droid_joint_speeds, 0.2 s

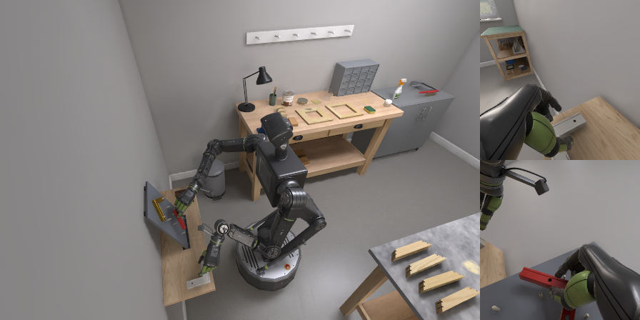R joints 68 35 -81 100 4 -18 48, 581 25 197, 64 38 -67, 27 70 66, 7, tips 16 31 124, 17 60 126, 6 45 63, -10 43 56, -22 41 51. L joints 18 12 -16 112 -31 -97 96, 527 283 96, 58 0 -82, -15 -98 -11, 30, tips 14 -16 124, 15 -78 125, 6 -43 74, -10 -40 66, -22 -39 60. Torso joints 378. Base. Camera 484 805 1227, -22 -72 -66, -96 29 0

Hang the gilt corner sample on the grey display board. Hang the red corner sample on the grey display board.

[-0.01, 0.00, 0.01, 0.00, -0.01, 0.00, 0.00, 1.00, 0.000, 0.000, 0.000, 0.000, 0.000, 0.000, 0.000, 0.000, 0.000, 0.000, 0.000, 0.000, 0.000, 0.000, 0.000, 0.10, 0.03, 0.14, -0.30, 0.20, -0.19, 0.38, 0.69, 0.000, 0.000, 0.000, 0.000, 0.000, 0.000, 0.000, 0.000, 0.000, 0.000, 0.000, 0.000, 0.000, 0.000, 0.000, 0.004, 0.000, 0.000, 0.00]
